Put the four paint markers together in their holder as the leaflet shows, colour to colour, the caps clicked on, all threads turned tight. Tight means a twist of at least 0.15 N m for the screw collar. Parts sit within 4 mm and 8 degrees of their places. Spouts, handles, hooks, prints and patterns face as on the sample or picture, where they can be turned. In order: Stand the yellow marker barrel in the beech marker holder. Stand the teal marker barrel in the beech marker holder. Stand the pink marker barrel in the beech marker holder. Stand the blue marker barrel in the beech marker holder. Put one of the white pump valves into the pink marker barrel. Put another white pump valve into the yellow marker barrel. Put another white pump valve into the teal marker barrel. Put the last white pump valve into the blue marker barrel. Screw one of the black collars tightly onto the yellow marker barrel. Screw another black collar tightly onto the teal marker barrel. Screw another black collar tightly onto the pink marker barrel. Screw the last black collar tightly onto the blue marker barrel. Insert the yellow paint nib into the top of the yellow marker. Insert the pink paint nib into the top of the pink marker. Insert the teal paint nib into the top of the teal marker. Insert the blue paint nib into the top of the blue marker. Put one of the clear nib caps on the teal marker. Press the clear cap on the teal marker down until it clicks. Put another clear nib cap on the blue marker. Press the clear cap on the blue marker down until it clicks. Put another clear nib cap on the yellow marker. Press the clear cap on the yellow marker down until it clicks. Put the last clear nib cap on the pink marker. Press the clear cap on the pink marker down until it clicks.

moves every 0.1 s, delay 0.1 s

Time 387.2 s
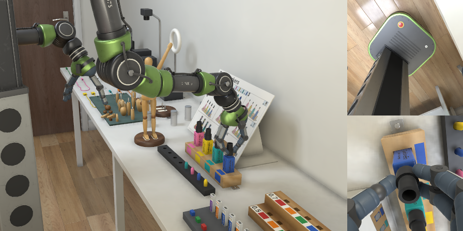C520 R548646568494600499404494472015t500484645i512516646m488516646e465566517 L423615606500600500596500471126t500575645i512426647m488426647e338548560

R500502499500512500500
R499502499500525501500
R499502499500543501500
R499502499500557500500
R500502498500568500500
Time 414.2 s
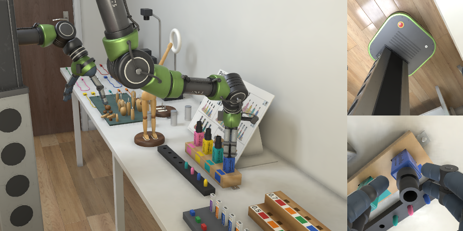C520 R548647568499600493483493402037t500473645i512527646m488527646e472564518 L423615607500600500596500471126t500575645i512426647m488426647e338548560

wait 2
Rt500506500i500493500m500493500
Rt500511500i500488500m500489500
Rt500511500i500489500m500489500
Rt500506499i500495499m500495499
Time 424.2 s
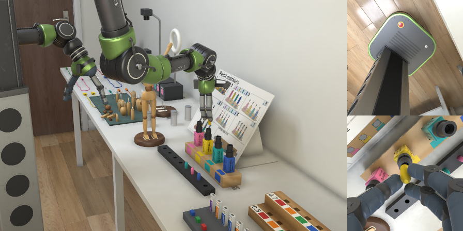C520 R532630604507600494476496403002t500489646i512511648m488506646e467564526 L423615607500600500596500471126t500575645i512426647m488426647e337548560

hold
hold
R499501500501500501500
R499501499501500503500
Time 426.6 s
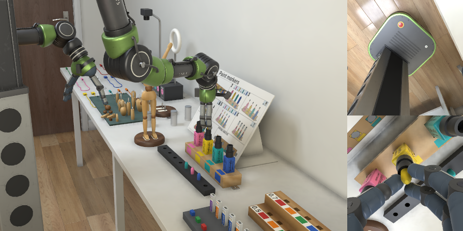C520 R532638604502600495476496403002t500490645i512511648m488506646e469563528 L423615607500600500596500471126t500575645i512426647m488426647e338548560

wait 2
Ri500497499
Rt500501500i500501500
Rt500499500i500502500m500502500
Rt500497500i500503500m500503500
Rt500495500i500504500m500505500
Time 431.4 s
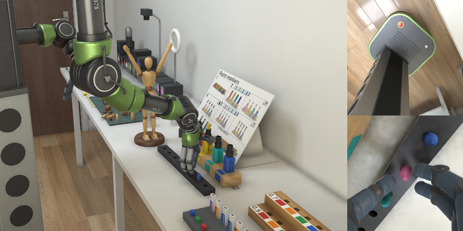C520 R516665572500600500456500410020t500481646i512518647m488518647e451567507 L423615606500600500596500471126t500575645i512426647m488426647e338548560

hold
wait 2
Rt500505500i500495500m500495500
hold
Rt500506500i500495500m500494500
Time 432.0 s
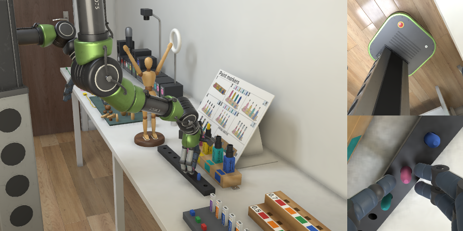C520 R516665573500600500456500410018t500482646i512517647m488517647e451567508 L423615606500600500596500471126t500575645i512426647m488426647e338548560

Rt500506500i500495500m500494500
Rt500506500i500495500m500494500
Rt500503500i500497500m500494500
Ri500498499m500497499
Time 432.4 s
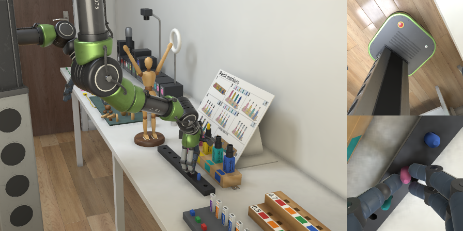C520 R516665573500600500456500410005t500489646i512512647m488510647e451567508 L423615606500600500596500471126t500575645i512426647m488426647e338548560

Rt500504498i500495498
Rm500499499
Rt500505498m500499499
hold
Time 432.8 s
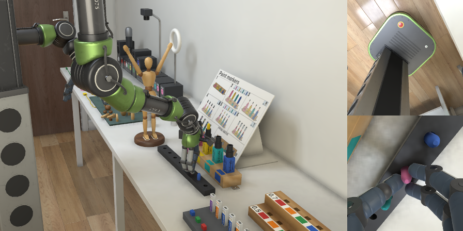C520 R516665573500600500456500410002t500490646i512512647m488506646e451567508 L423615606500600500596500471126t500575645i512426647m488426647e338548560

hold
R500496500
R500491500
R500486500
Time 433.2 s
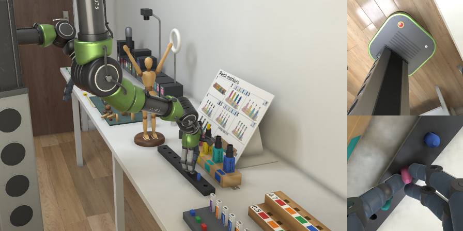C520 R516665573500600500456500410001t500491645i512512647m488505645e451567507 L423615606500600500596500471126t500575645i512426647m488426647e338548560

R500481502500499500500
R500474509499498500500
R501467517499496501500
R502459530499495501500
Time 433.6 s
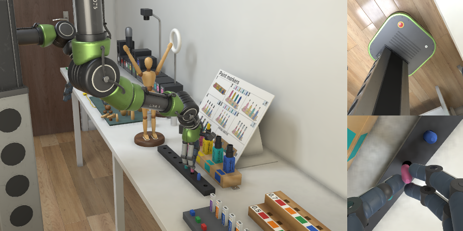C520 R516660573500600500457500410001t500491645i512513647m488505645e450567506 L423615606500600500596500471126t500575645i512426647m488426647e338548560

R503454541499494501500
R504452550500494501500
R505453555500493501500
R506455558500493501500
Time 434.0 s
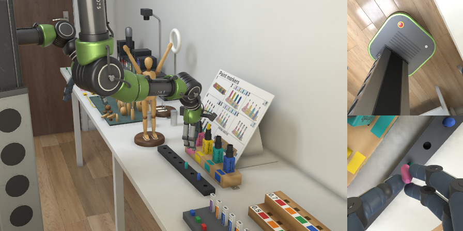C520 R517644587499600499463499407001t500491645i512513647m488505645e455567511 L423615606500600500596500471126t500575645i512426647m488426647e338548560

R507457560499494501500
R510460562499494500500
R512465562499494500500
R513477558499494500500
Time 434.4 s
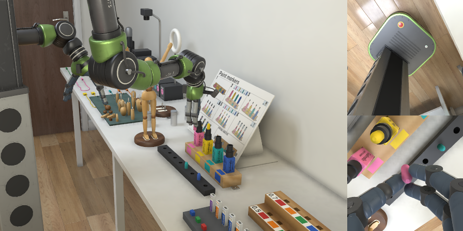C520 R520631606499600498470498405001t500491645i512513647m488505645e464565525 L423615607500600500596500471126t500575645i512426647m488426647e337548560

R512490550499494500500
R508504533
R504511518
R501511505
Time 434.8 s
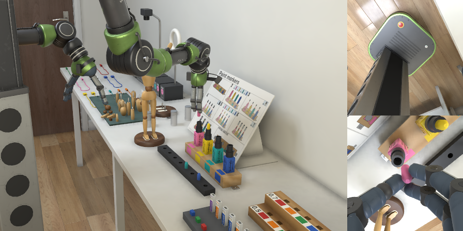C520 R524628622499600496475496403001t500491645i512513647m488505645e472560537 L423615607500600500596500471126t500575645i512426647m488426647e337548560

hold
hold
hold
hold
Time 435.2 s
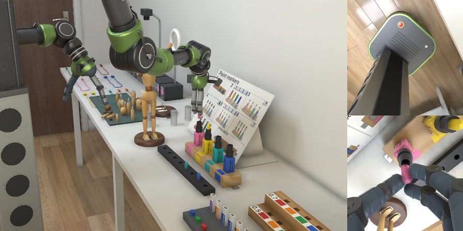C520 R524630622499600497476496403001t500491645i512513647m488505645e472560537 L423615607500600500596500471126t500575645i512426647m488426647e337548560

R500501500499500499500
R499502500498500498500
R499503500497499498500
R499504500497499498500
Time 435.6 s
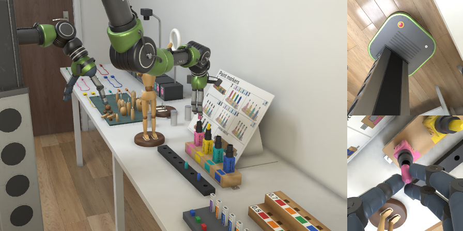C520 R524631623500600495476496403001t500491645i512513647m488505645e472560538 L423615607500600500596500471126t500575645i512426647m488426647e338548560

R499505500
R499507499499500499500t500503499i500494498
R499509499
R499511499
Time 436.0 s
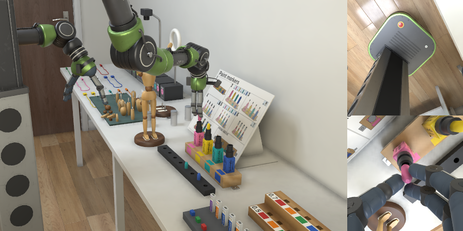C520 R524633623501600493476494403001t500491646i512512647m488505645e472559539 L423615607500600500596500471126t500575645i512426647m488426647e338548560

R500512499
R499512499
R499511498
R499510499
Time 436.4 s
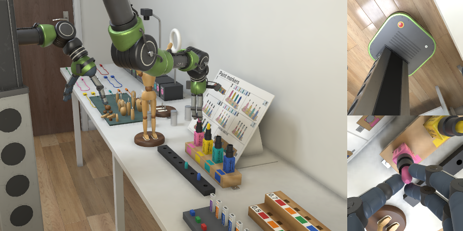C520 R524637623502600493476494403001t500491645i512512647m488505645e473559540 L423615607500600500596500471126t500575645i512426647m488426647e338548560

R499509499
R500508499
hold
hold
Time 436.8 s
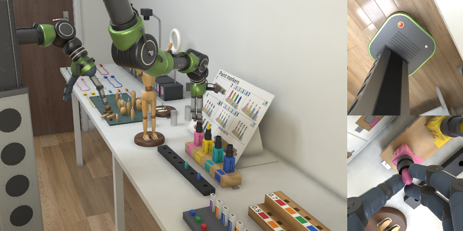C520 R525638623502600493476494403001t500491645i512513647m488505645e473559540 L423615606500600500596500471126t500575645i512426647m488426647e338548560

R499505498
R499502499
R499501499
R499499499
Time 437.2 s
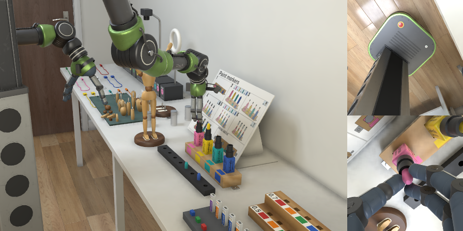C520 R524638623502600493476494403001t500491645i512513647m488505645e473559540 L423615606500600500596500471126t500575645i512426647m488426647e338548560

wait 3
Rt500502499i500495498
Rt500501500i500498500
Rt500499500i500501500m500501500
Rt500498500i500502500m500503500
Rt500496500i500503500m500504500
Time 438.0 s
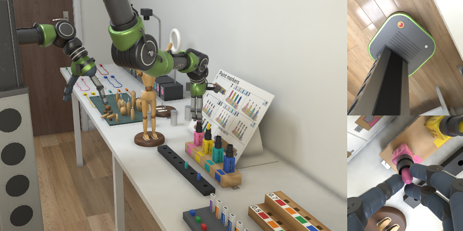C520 R524638623502600493476494403003t500490645i512514647m488506645e473559540 L423615607500600500596500471126t500575645i512426647m488426647e338548560

R500500499t500495500i500504500m500505500
Rt500492500i500507500m500509501
R500499499i500504499m500508501
Ri500500499m500506501
